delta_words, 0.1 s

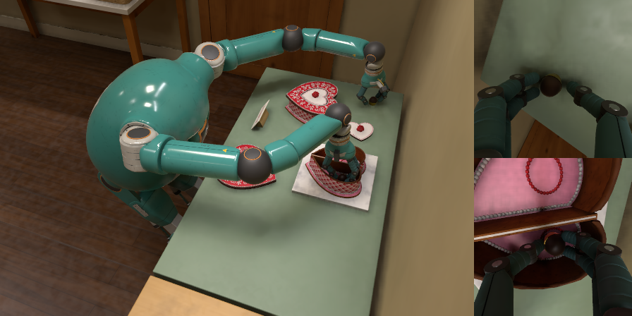R 311 993 850, 18 98 -13, 89 -22 -39, 22, tips 0 -19 146, 12 19 147, -12 20 146. L 505 1013 1259, 21 97 12, -94 23 -23, 36, tips 0 27 146, 12 -26 147, -12 -26 147. Base. Camera 1838, -1 73 69, 100 2 0

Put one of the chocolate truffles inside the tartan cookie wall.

R right 0 close 15t500504499i500497499m500497499 L right 0 open 1t500500500i500499500m500500500 B500500500
